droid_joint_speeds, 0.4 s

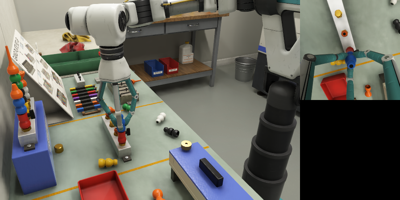R joints 78 37 -74 85 -100 97 99, 565 -130 102, -2 2 -100, -60 80 3, 13, tips 0 -12 197, 12 7 198, -11 7 198. Torso joints 395. Base. Camera 797 452 510, -44 -77 -47, -87 50 -1

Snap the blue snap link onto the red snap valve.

[0.00, 0.01, 0.00, 0.01, 0.00, 0.00, 0.01, 1.00, 0.000, -0.050, 0.021, 0.068, 0.037, 0.034, -0.068, 0.041, 0.036, 0.001, 0.000, 0.000, 0.000]
